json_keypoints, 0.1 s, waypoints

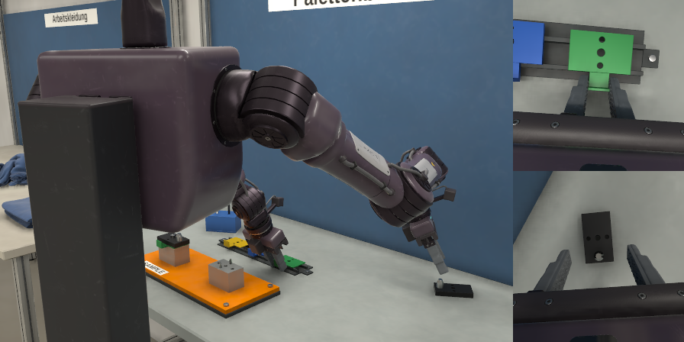R 609 -384 77, 12 -44 -89, -97 -26 0, 70. L 565 19 19, 42 -16 -89, -35 -94 0, 25. Base. Camera -682 -588 605, 86 46 -23, 46 -89 -3
{"right": {"points": [594.6, -332.0, 184.2, 652.3, -372.6, 77.3, 565.4, -395.8, 77.0]}, "left": {"points": [514.4, 37.5, 126.6, 557.0, -2.3, 19.3, 572.6, 39.5, 19.3]}, "base": [0.0, 0.0, 0.000]}

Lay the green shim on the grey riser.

{"right": {"points": [594.5, -332.4, 184.3, 652.3, -373.0, 77.4, 565.4, -396.3, 77.1]}, "left": {"points": [514.1, 37.9, 126.6, 561.3, 9.4, 19.6, 568.3, 28.3, 19.5]}, "base": [-0.1, -0.5, 0.001]}
